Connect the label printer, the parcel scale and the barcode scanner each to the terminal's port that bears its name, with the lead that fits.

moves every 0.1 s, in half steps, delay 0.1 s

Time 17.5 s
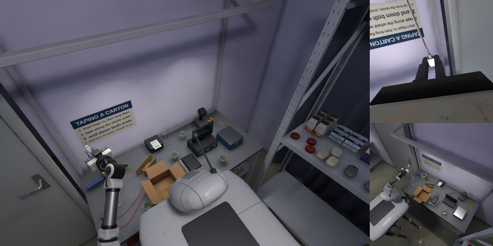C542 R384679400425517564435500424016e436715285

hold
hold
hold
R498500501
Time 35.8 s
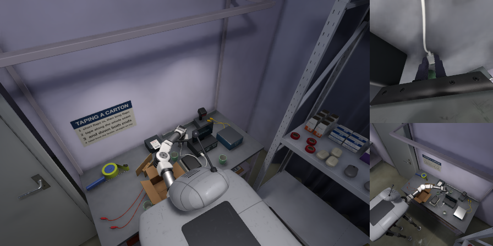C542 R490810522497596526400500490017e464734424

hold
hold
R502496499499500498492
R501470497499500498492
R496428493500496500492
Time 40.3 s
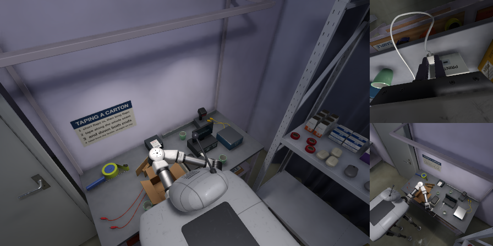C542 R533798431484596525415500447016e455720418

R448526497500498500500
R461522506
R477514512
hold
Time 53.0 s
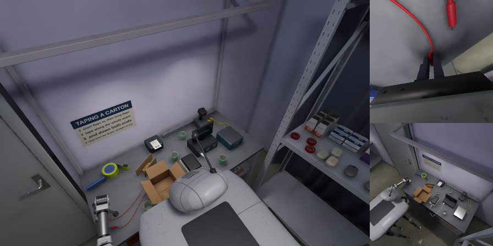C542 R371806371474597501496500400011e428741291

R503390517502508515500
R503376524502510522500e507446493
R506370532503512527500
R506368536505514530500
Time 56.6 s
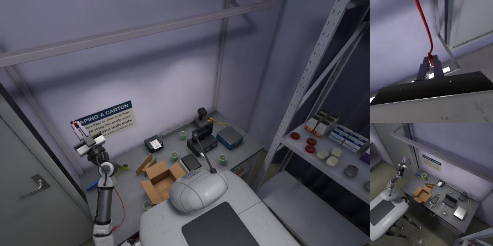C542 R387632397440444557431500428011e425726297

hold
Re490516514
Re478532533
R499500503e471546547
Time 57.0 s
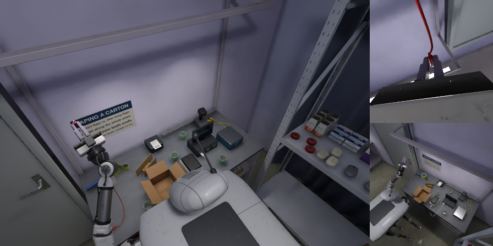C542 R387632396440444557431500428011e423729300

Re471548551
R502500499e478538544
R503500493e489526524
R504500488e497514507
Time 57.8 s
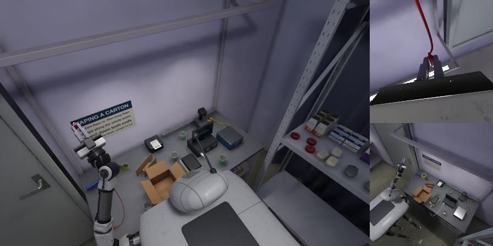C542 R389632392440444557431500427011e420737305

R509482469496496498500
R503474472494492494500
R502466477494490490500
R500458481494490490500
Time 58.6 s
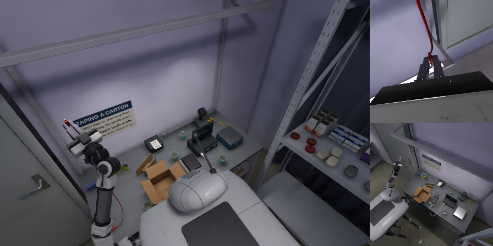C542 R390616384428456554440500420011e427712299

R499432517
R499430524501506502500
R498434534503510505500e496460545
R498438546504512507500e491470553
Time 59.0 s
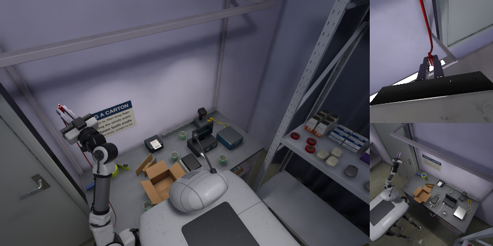C542 R390601388429458556438500422011e428700307

R499444558507512507500e480482574
R503450569508514509500e475490587
R505458579508516509500e481490586
R511462588508516509500
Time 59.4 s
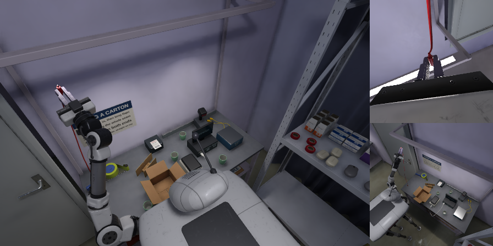C542 R390589401437451561430500428011e424696324

R517462594509514506500
R523466599509514506500
R531470601507516507500
R538474597506520506500
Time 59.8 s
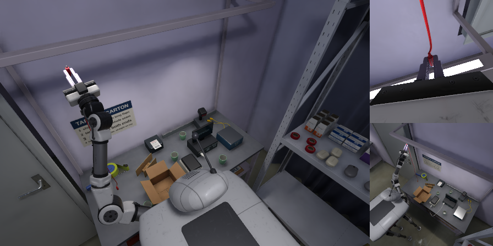C542 R394581422447444564422501437011e425691341

R547476593504520502500e514484574
R556482592504520502500
R562486591501522502500
R567488588501524502500
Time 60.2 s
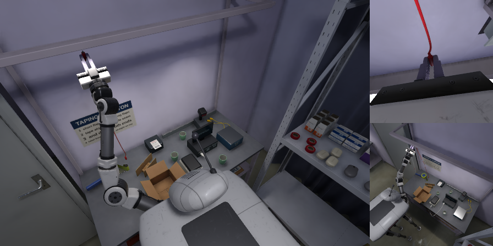C542 R404577443459441570414500450011e429687356

R576490582500524500500
R579494580500524500500e525490558
R586496576500524500500e524500572
R589500574497524499500e526502571
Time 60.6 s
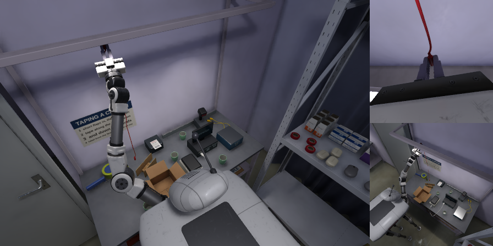C542 R420574461472441576406500466011e434685369

R591502570497522499500e529496557
R594506566496522500500e531492545
R593516564493522500500e527494540
R591530566489520498500e525506548
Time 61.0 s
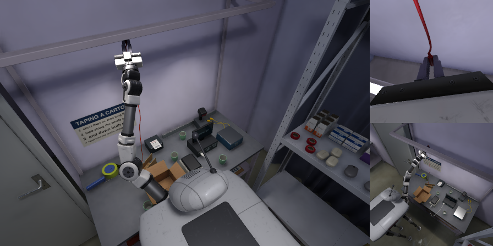C542 R440575476486443581402500483011e440684380

R591544566485518498500e523514552
R589556567480518498500e521514544
R587566563476516499500e518508532
R584576563474512500500e517506527
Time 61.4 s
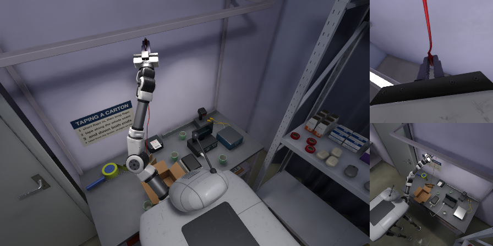C542 R459586490496454589400500496011e445687390

R583584564471510499500e521518541
R580590563469508500500e525520548
R576588561471506502500e527514540
R569584556471502502500
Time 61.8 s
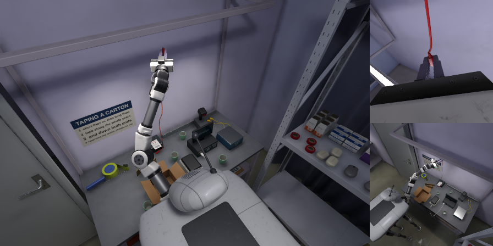C542 R477604504503474597400500503011e450690399

R561580551472500501500
R557578549472500501500e539512539
R553576547472500501500e542518544
R548572543475500502500e539512535
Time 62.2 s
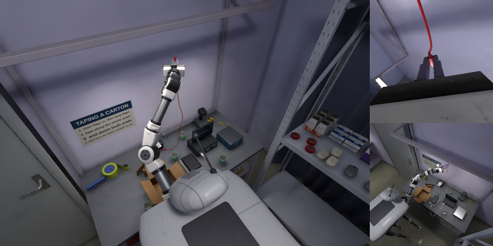C542 R490621515503495600400500504011e458692406

R545562538479498501500
R540550534483498499500
R536538531486500500500
R530528528491500501500
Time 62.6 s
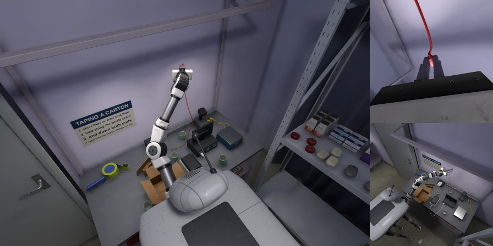C542 R499634524502510599400500502011e466692411

R527516523496500500500
R523508518
R520502516498500501500
R513500513
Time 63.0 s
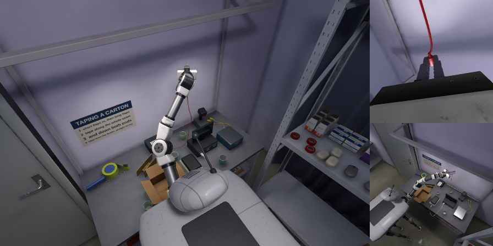C542 R505637529503513599400500503011e472691414

R511498510
R508500505
R504500502
hold
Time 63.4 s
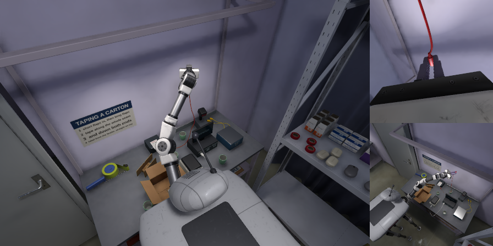C542 R507637531503514599400500503011e475691414

hold
hold
hold
hold
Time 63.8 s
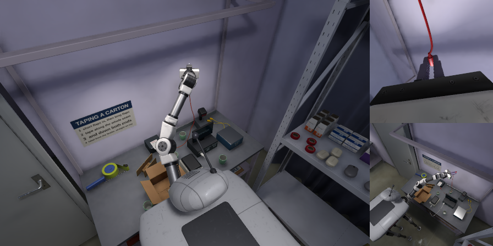C542 R507637531503514599400500503011e475691414

hold
hold
hold
hold
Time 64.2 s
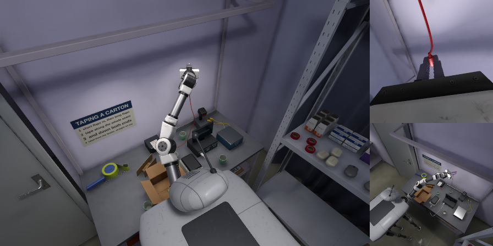C542 R507637531503514599400500503011e475691414

hold
hold
hold
hold
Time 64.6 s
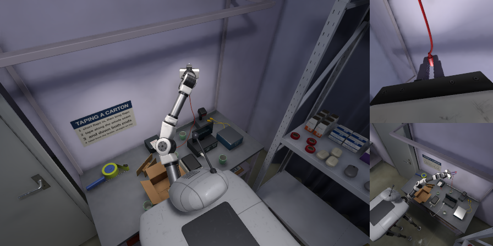C542 R507637531503514599400500503011e475691414

hold
hold
hold
hold
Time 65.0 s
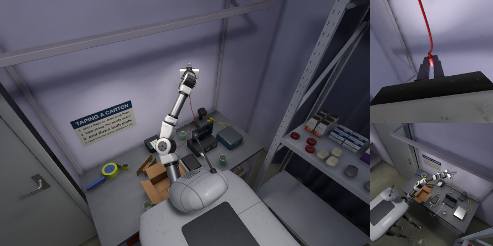C542 R507637531503514599400500503011e475691414

hold
hold
R504508502500494500500
R508518505500488500500
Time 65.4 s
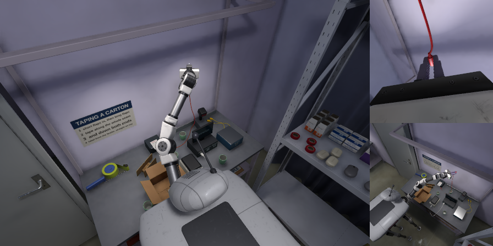C542 R507637531502514599400500502011e475691415

R514530508497482499500
R516540511497476499500
R522550512496470500500
R525558513494464499500
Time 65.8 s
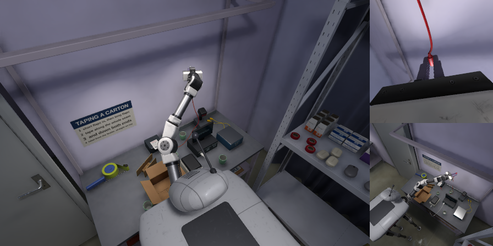C542 R510645533487515598401500487011e480691416

R526560512496462498500
R526556512497464499500
R523550509497468499500
R519540507497474499500
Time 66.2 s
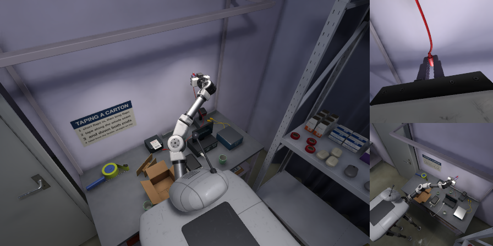C542 R516658536462519590408500461011e495693420

R515530505497482499500
R509520504497488499500
R503510501
R500502500500498500500
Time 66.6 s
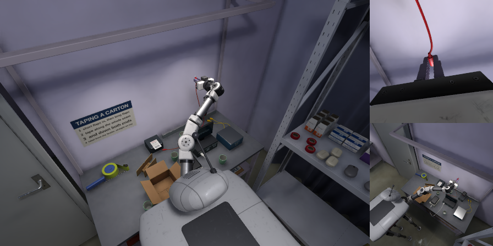C542 R518664537451521584414500450011e503694422

R500500500
hold
R500500500
R499500498
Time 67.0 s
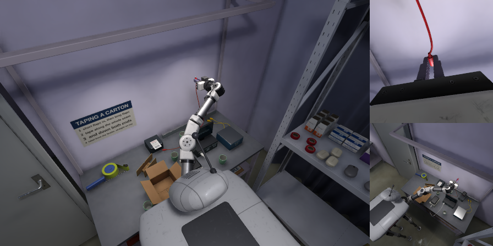C542 R518664537450521584414500449011e503694422

R496500498
R496500498 B500499499
R496500498 B501498499
R495500496
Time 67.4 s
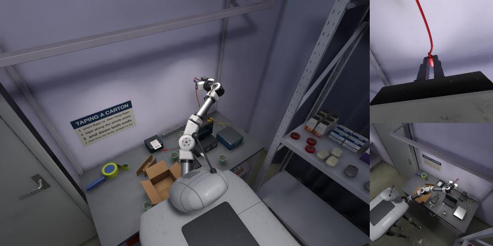C542 R518664537451521584414500450011e502694422

R491500496 B501498499
R488498496500498500500e492508503 B501497498
R491498494e492506503 B502497498
R492502495 B502497498
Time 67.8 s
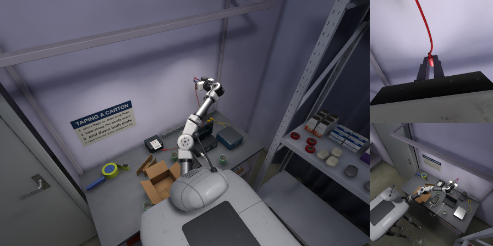C542 R518664537450521584414500449011e501695423

R486500492 B502496498
R485500491 B502496498
R487500491500498500500 B502495497
R483500492 B503495497
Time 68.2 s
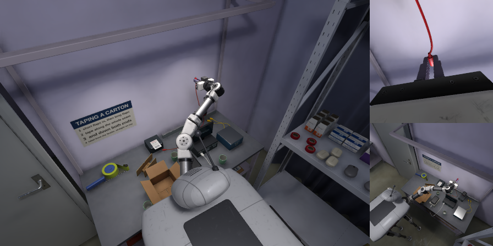C542 R518664537450520584414500449011e499695425

R482500490 B503495497
R479500489 B503495497
R479500489499498498500 B503494496
R480500487 B503493496
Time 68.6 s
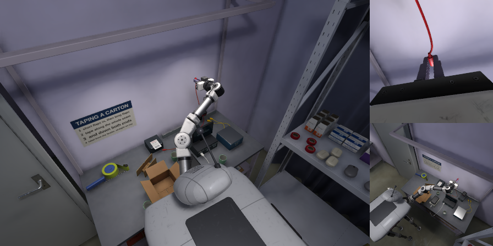C542 R517664537450520584414500449011e496694427

R480500487500498500500 B503493496
R475500487 B504493496
R474500485500498500500 B504493496
R474502485500498500500 B504492495
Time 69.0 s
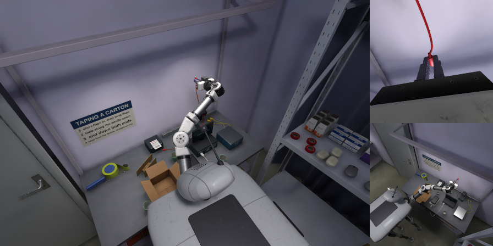C542 R518664537450521584414500449011e494694428

R472500485500498500500 B504491495
R470498483500498500500 B504491495
R470500483500498500500 B505491495
R469502481500498500500 B505491495
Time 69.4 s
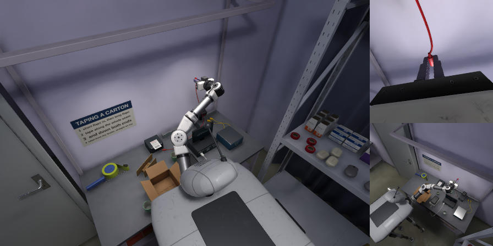C542 R518664537450520584414500449011e491693430

R468502483499496498500e470504493 B505491494
R468500483 B505490494
R468500480500498500500 B505490494
R466500479500498500500 B505489494
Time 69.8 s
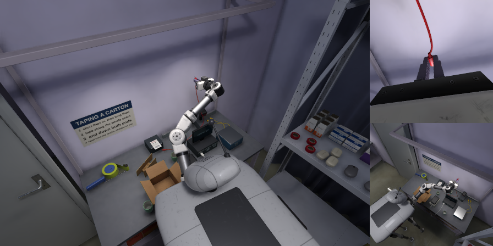C542 R518664537450521584414501449011e489694433

R463500479500496500500 B505489494
R463500479 B506489494
R463500479500498500500 B506489493
R460500478500498500500 B506488493
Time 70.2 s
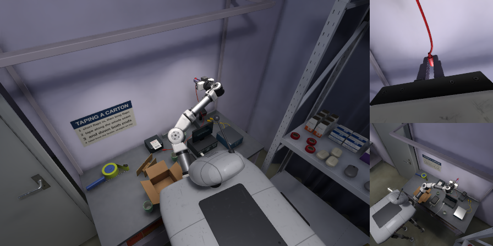C542 R518664537450520584414500449011e487693435

R460500478500496500500e467506485 B506488493
R460500478e467506485 B506488493
R459500476500496500500e466504484 B506488492
R458500475 B506487492
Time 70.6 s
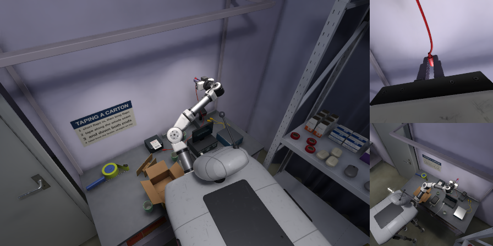C542 R518664537450520584414500449011e486694437

R458500475499496498500 B507487492
R456500476 B507487493
R453500475500496500500 B507487493
R454500472 B507486492
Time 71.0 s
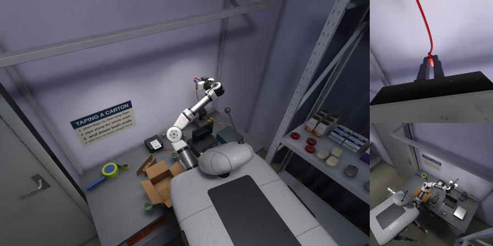C542 R518664537451521584414501449011e485694438

R457500473498496501500e464508477 B507486491
R455500474e467510478 B507486492
R452500473500496500500e465508475 B507486492
R450500473500496500500e464508473 B507485492
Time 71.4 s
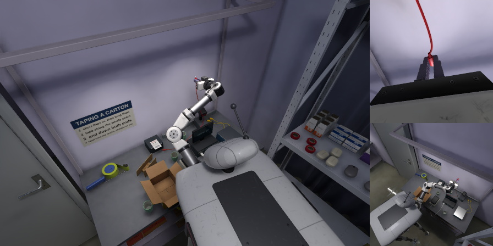C542 R518664537450521584414500449011e485696440

R451500472500496500500e467506474 B507485491
R453500471500496500500e466508472 B507485491
R450500470500496500500 B508485491
R450500470500496500500 B508485491
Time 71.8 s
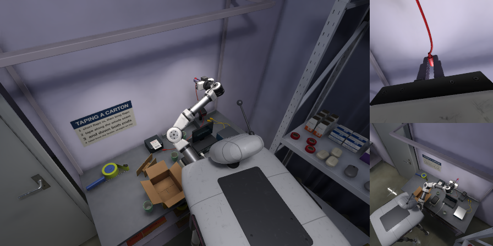C542 R518664537450520584414500449011e485698441

R450500473499496498500 B508485491
R450500473499496498500 B508485491
R449500468500496500500e467516471 B508485491
R449500468 B507485491
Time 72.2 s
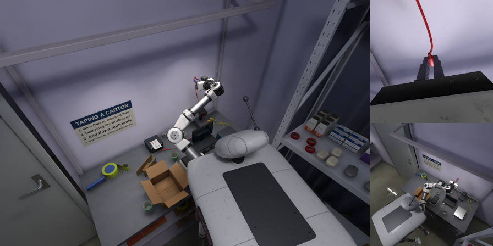C542 R518664537450521584414500449011e486700442

R449500471500496500500 B507484491
R447500469500496500500 B508484491
R449500468500496500500 B508484491
R447502469500496500500e474516469 B508484491
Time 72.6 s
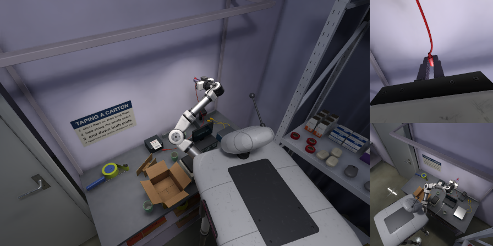C542 R518664537450521584414500449011e488702441

R447500469500496500500e475518471 B508484491
R447500469500496500500e475516468 B508484491
R447500469500496500500e477512467 B508484490
R447500469500496500500e477516467 B508484490
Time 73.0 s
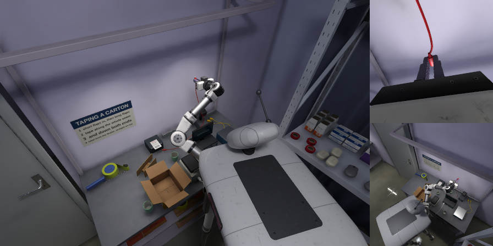C542 R518664537450521584414500449011e491706442

R447498469500496500500e477516467 B508485491
R447500469500496500500e479514466 B508484491
R446500468500496500500e479516466 B508484491
R448500467500496500500 B508484491
